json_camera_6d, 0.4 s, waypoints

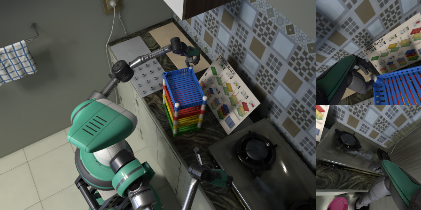R 265 348 1314, 1 54 84, 99 -9 4, 96, tips 15 -12 123, 21 106 124, 4 106 125, -13 107 122, -28 104 102. L 189 -229 1595, 1 53 85, -84 47 -28, 21, tips 15 -29 124, 24 -66 125, 6 -65 125, -10 -40 66, -21 -39 59. Base. Camera 2438, -1 -54 -84
{"right": {"position": [0.265, 0.348, 1.314], "rotation": [-0.104, -0.839, 0.534, 0.994, -0.095, 0.045], "gripper": 0.096, "thumb": [0.015, -0.012, 0.123], "index": [0.021, 0.106, 0.124], "middle": [0.004, 0.106, 0.125], "ring": [-0.013, 0.107, 0.122], "little": [-0.028, 0.104, 0.102]}, "left": {"position": [0.189, -0.229, 1.595], "rotation": [0.545, 0.706, -0.452, -0.838, 0.468, -0.280], "gripper": 0.021, "thumb": [0.015, -0.029, 0.124], "index": [0.024, -0.066, 0.125], "middle": [0.006, -0.065, 0.125], "ring": [-0.010, -0.040, 0.066], "little": [-0.021, -0.039, 0.059]}, "base": [0.000, 0.000, 0.000]}

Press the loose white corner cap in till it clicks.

{"right": {"position": [0.265, 0.349, 1.313], "rotation": [-0.104, -0.839, 0.534, 0.994, -0.095, 0.045], "gripper": 0.096, "thumb": [0.015, -0.012, 0.123], "index": [0.021, 0.106, 0.124], "middle": [0.004, 0.106, 0.125], "ring": [-0.013, 0.107, 0.122], "little": [-0.028, 0.104, 0.102]}, "left": {"position": [0.189, -0.230, 1.594], "rotation": [0.545, 0.706, -0.452, -0.838, 0.468, -0.279], "gripper": 0.012, "thumb": [0.015, -0.033, 0.124], "index": [0.024, -0.061, 0.125], "middle": [0.006, -0.060, 0.125], "ring": [-0.010, -0.040, 0.065], "little": [-0.021, -0.039, 0.059]}, "base": [0.000, 0.000, 0.000]}
